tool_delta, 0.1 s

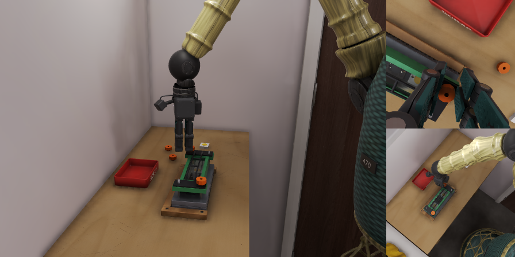R -25 378 927, -1 100 0, -9 0 100, 24. Camera 1364, 0 34 94, 100 -1 0

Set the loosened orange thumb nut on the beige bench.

R501499498500500500498
